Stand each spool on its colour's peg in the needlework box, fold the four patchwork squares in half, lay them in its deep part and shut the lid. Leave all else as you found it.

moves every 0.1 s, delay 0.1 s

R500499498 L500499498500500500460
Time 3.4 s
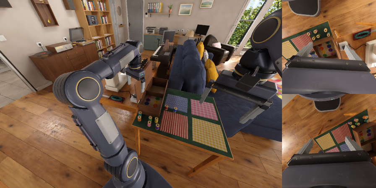C541 R573569302500600500428500569110e566541231 L495594370500600500428500569110e463543299 E544540

L502503497501499499460
L506509494502497499460
L510517490504495498500
R500500499 L515525486505494497500
L518531483506492496460
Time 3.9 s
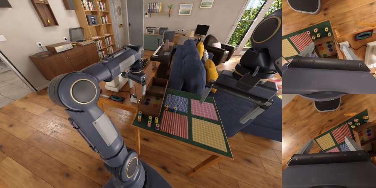C541 R573569302500600500428500569110e566541231 L498600367502600504424499565091e461542296 E544540

L521535482507491495464
L522537481507490494500
L522538481507490494500
L521539482507490495500
L519539484508490495500
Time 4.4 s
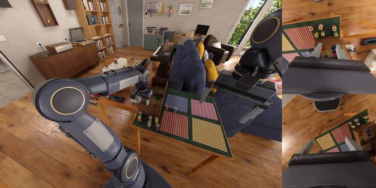C541 R573569303500600500428500569110e566541231 L509619359509598516414499552048e457542289 E544540

L518542486507490495500
L516542488506492496500
L514543490505493497500
L512541492504495498500
L509536494503496498500
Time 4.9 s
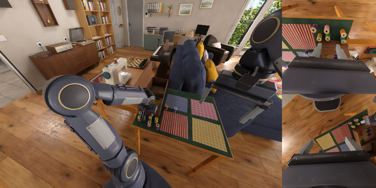C541 R573569303500600500428500569110e566541231 L517641353511595529407500538048e459542293 E544540

L507530496502497499500
L505524497502498499500
L504517498
L502510498501499499500
hold
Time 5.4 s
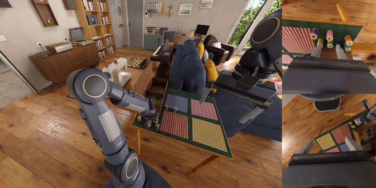C541 R573569302500600500428500569110e566541231 L521655352512594532406500534048e466544305 E544540

hold
hold
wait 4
L500498499
hold
hold
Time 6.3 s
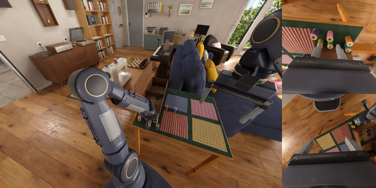C541 R573569302500600500428500569110e566541231 L521655352512594532406500534048e466544305 E544540

hold
L500503499
L500508499
L499513500
L500516501
L500518501
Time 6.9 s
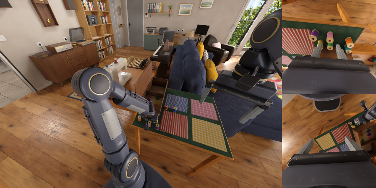C541 R573569303500600500428500569110e566541231 L521658352512594532406500534048e468544308 E544540

L500519500
L499517500
L500514500
L500510500
L500507500
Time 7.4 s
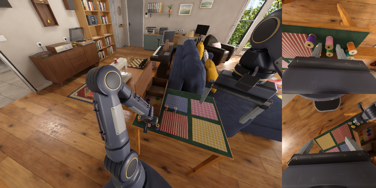C541 R573569302500600500428500569110e566541231 L520667353512594532406500534048e474547316 E544540

hold
L500500499
hold
hold
L500499499500500500495
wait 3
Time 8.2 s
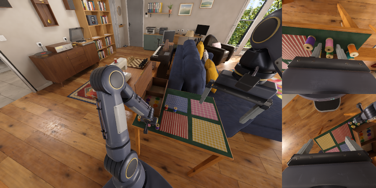C541 R573569302500600500428500569110e566541231 L521669353512594532406500534048e476548318 E544540

hold
L500499499500500500495
hold
L500499499500500500495
hold
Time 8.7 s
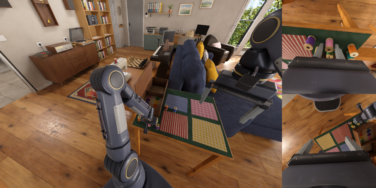C541 R573569302500600500428500569110e566541231 L521669353512594532406500534038e475548318 E544540

L500500499500500500495
hold
L500499499500500500495
hold
L500499499500500500495
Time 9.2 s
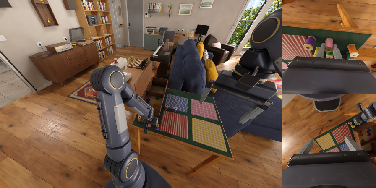C541 R573569302500600500428500569110e566541231 L521669353512594532406500534027e476548318 E544540

hold
L500499499501500500495
hold
hold
hold
L499492499
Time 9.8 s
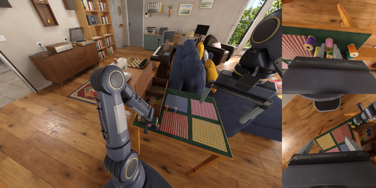C541 R573569302500600500428500569110e566541231 L521669353512594533406500534026e476548318 E544540

L499482499
L499470499
L500463498
L500456497
L500452497
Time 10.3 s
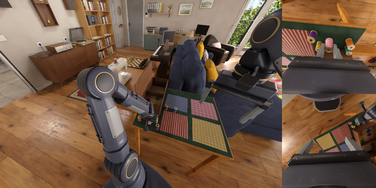C541 R573569302500600500428500569110e566541231 L520658353512594533406500534026e469544308 E544540

L500450499
L501451505
L503460519499499500500
L506473533500497500500
L508486543500496501500
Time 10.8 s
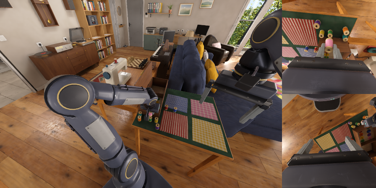C541 R573569303500600500428500569110e566541231 L521635356512594532406501534026e460542294 E544540

L508495547500496501500
L508499549501497500500
L509500550501497499500
L509499548501496500500
L509500549501496500500
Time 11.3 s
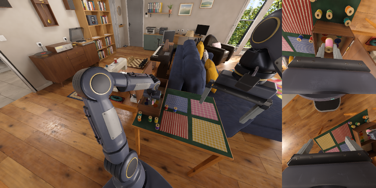C541 R573569302500600500428500569110e566541231 L525631380510594532404500528026e469545309 E544540

L508501549501496500500
L505503548501497500500
L500505545501497500500
L497509542e510520529
L493511534
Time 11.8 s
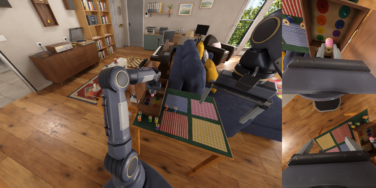C541 R573569302500600500428500569110e566541230 L528633405507594533402500522026e479552326 E544540

L492511525
L492508518
L494507512
L496503505
hold
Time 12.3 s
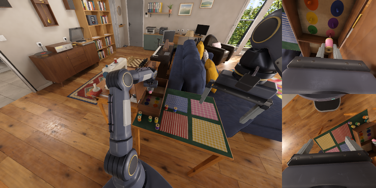C541 R573569302500600500428500569110e566541230 L524638418507594533402500521026e481559335 E544540

hold
hold
L500499499500499500500
hold
L500500499
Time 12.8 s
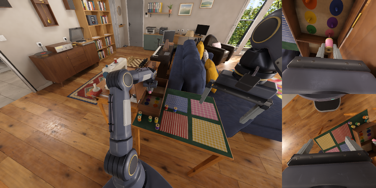C541 R573569302500600500428500569110e566541230 L524639418507594533402500521026e481560335 E544540

L500502499
L500504499
L500505500
L500505500
L500505499
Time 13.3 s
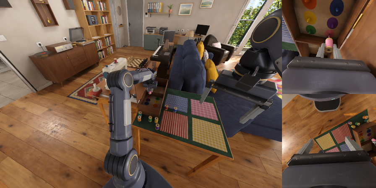C541 R573569302500600500428500569110e566541230 L524641419507594533402500520026e481560336 E544540

L500505498
L500505499
L500505499
L501504499
L500504499
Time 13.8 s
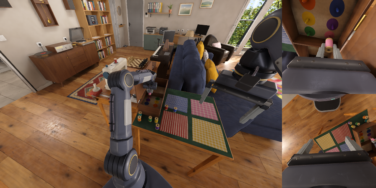C541 R573569302500600500428500569110e566541230 L524644419507594533402500520026e481561337 E544540

L500504499
L500505499
L500505498
L500505498
L500505499
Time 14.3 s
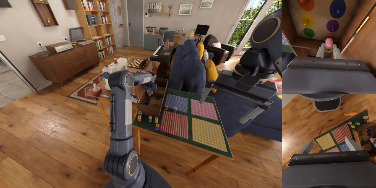C541 R573569302500600500428500569110e566541230 L524647419507594533402500520026e482562337 E544540

L500505499
L500505499
L500505498
L500504499
L500504499
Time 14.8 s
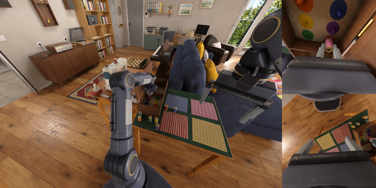C541 R573569302500600500428500569110e566541230 L524650419507594533402500520026e482563338 E544540

L500503499
L500502499
L500500499
hold
hold
L500499499500500500516
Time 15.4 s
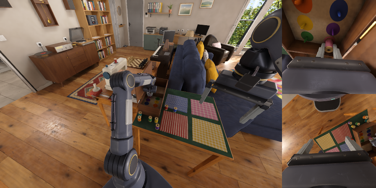C541 R573569302500600500428500569110e566541230 L524652419507594533402500520026e483563339 E544540

hold
hold
hold
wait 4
L500491498
L501482497
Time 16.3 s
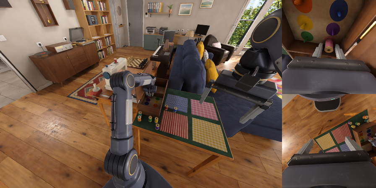C541 R573569302500600500428500569110e566541230 L524652419507594533402500520042e483563339 E544540

L503470494
L504466489500501500500
L505470476500502500500
L506480461500503500500
L508490451500504500500
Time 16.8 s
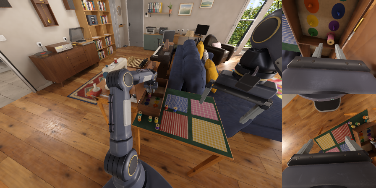C541 R573569302500600500428500569110e566541230 L526639414507594533402500522042e481558333 E544540

L507496450500504500500
L507499448500503500500
L507499448500503500500
L507499448
L506500449499502500500
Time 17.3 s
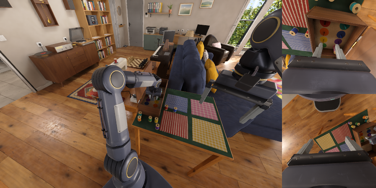C541 R573569302500600500428500569110e566541231 L529637389510594533404500527042e475548318 E544540

L506500449499502500500
L506499449500503500500
L507499449500503500500
L507502448
L506512453499502500500
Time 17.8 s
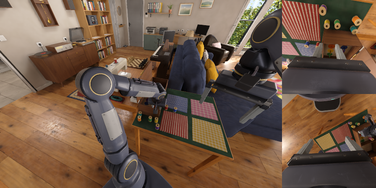C541 R573569302500600500428500569110e566541231 L533637363511594533405500532042e469544307 E544540

L505523459499502500500
L503535475
L502544487
L501544496e526508528
L501539498e525510527
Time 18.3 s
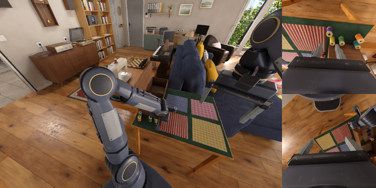C541 R573569303500600500428500569110e566541231 L535651347512594532406500534042e473544309 E544540

L500531499
L500526499
L500519500
L500513500
L500507499
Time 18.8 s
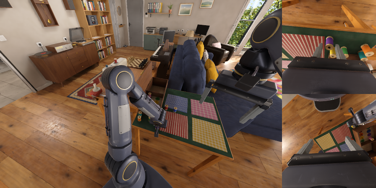C541 R573569302500600500428500569110e566541231 L536667347512594532406500534042e484548320 E544540

hold
hold
hold
L499499500500500500495
L498499500
hold
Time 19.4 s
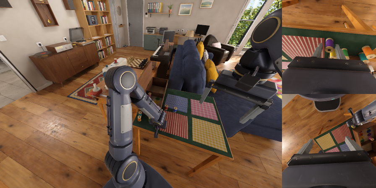C541 R573569302500600500428500569110e566541231 L535669347512594532406500534042e486549321 E544540

L499499500501500500495
hold
L500500499500500500495
hold
L500500499500500500495
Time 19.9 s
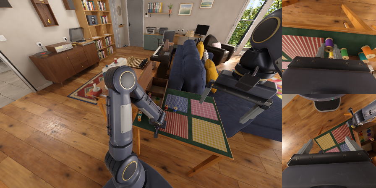C541 R573569302500600500428500569110e566541231 L535669347512594532406500534028e485549321 E544540

L500499499
L500499499500500500495
L500499499500500500504
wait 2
L500491499
L500481498
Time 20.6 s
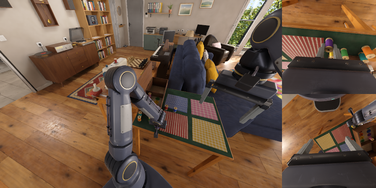C541 R573569302500600500428500569110e566541231 L535669347512594532406500534026e485549321 E544540

L499468498
L499460498
L499452498
L499448498
L499446502
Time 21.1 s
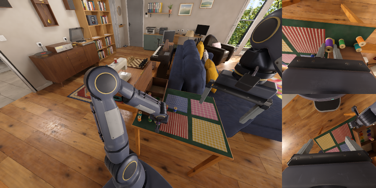C541 R573569302500600500428500569110e566541231 L535650346512594532406500534026e473544310 E544540

L498449508
L495462525500498500500
L493479540500495500500
L491491550500494500500
L491497553501495501500
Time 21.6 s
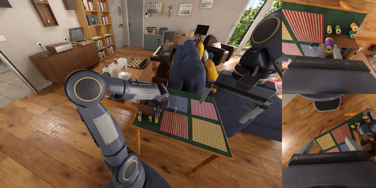C541 R573569303500600500428500569110e566541231 L533631358511594532405501530026e465543302 E544540

L490500554501495500500
L490501554501494500500
L490501553501494500500
L490503551501495500500
L488506547501496500500
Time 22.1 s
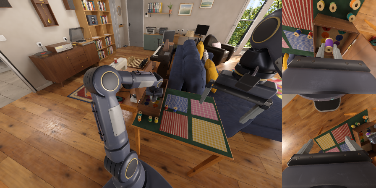C541 R573569302500600500428500569110e566541231 L528632386507594533402500521026e473546313 E544540

L487509543501497500500
L488510536
L489510529
L491508520
L494506513
